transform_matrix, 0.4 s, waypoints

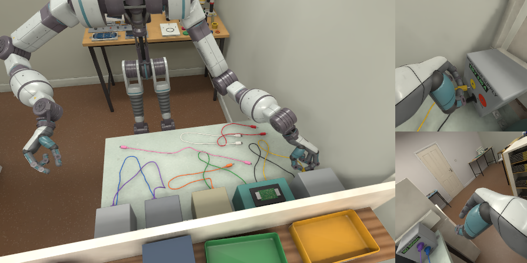R 608 -394 161, 74 51 -44, 57 -82 1, 12, tips 22 35 153, 23 80 155, 8 55 93. L 772 626 82, 53 -12 -84, -11 -99 7, 0, tips 23 -44 132, 29 -70 136, 9 -56 78. Base. Camera 1180 28 943, -63 17 -76, 21 98 4
right matrix: 0.354 0.570 0.741 0.608 0.253 -0.821 0.511 -0.394 0.900 0.006 -0.436 0.161; gripper: 0.012; thumb: 0.022 0.035 0.153; index: 0.023 0.080 0.155; middle: 0.008 0.055 0.093
left matrix: 0.842 -0.115 0.527 0.772 -0.061 -0.991 -0.118 0.626 0.536 0.067 -0.842 0.082; gripper: 0.000; thumb: 0.023 -0.044 0.132; index: 0.029 -0.070 0.136; middle: 0.009 -0.056 0.078
base: 0.000 0.000 0.000

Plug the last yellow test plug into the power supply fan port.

right matrix: 0.354 0.571 0.741 0.608 0.253 -0.821 0.512 -0.394 0.900 0.006 -0.435 0.161; thumb: 0.022 0.035 0.154; index: 0.023 0.081 0.155
left matrix: 0.840 -0.113 0.531 0.775 -0.061 -0.992 -0.115 0.626 0.539 0.065 -0.840 0.080; thumb: 0.026 -0.053 0.128; index: 0.030 -0.060 0.130; middle: 0.009 -0.056 0.077
